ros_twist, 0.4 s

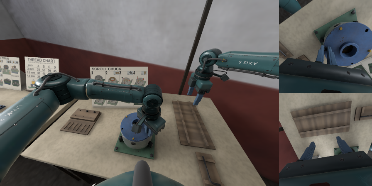R 508 -272 200, 0 0 -100, -100 4 0, 71. L 353 -36 124, 0 -1 -100, 76 65 0, 11. Base. Camera 116 2 521, 80 2 -60, 2 -100 0

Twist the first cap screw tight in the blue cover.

right_twist: {linear: {x: 0.000, y: 0.000, z: 0.000}, angular: {x: 0.00, y: 0.00, z: 0.00}}
right_gripper: {position: 0.071}
left_twist: {linear: {x: 0.000, y: 0.000, z: 0.000}, angular: {x: 0.02, y: -0.01, z: -0.28}}
left_gripper: {position: 0.026}
cmd_vel: {linear: {x: 0.000, y: 0.000}, angular: {z: 0.000}}
